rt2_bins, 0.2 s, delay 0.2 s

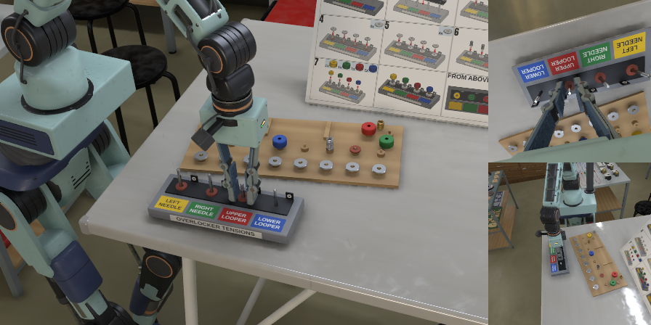R 508 -91 49, 0 1 -100, -99 -13 0, 20. Base. Camera 1003 -885 870, -40 66 -63, 88 46 -8

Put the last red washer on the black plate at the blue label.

0 128 128 129 128 128 128 190 128 128 128
